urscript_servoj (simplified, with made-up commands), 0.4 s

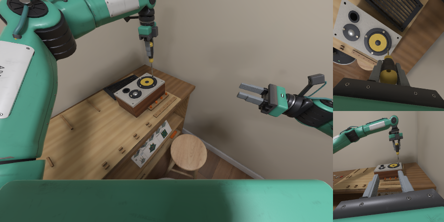R joints 111 101 -117 133 -4 27 86, 448 -284 268, 50 87 0, 87 -50 0, 48. L joints 112 8 -110 47 117 -93 110, 753 83 277, 0 0 -100, 96 -28 0, 33. Torso joints 552. Base. Head 0 50. Camera 130 -2 538, 63 0 -77, 0 -100 0
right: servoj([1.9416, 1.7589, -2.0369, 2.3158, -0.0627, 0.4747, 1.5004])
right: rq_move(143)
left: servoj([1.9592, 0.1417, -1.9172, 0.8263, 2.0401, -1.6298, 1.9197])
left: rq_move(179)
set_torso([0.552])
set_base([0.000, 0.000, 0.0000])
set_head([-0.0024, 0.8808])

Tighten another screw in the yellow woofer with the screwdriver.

right: servoj([1.9425, 1.7582, -2.0437, 2.3146, -0.0580, 0.4750, 1.4909])
left: servoj([1.9279, 0.1555, -1.8436, 0.8383, 1.9748, -1.6500, 1.0078])
left: rq_move(255)
set_torso([0.554])
set_base([0.000, 0.000, -0.0003])
